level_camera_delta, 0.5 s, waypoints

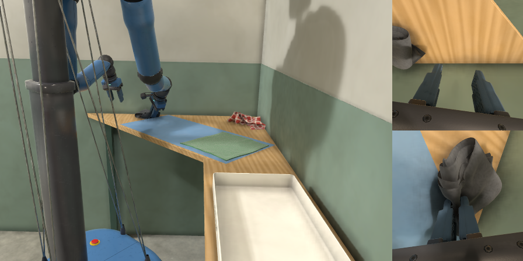R -228 416 1736, -33 81 48, -46 -58 67, 11. L -425 339 1748, 11 91 41, -96 0 27, 47. Base. Camera 1241, 1 28 96, 100 -2 0

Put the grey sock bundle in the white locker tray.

R493469508499500499495 L500500501499501500500 B500500500
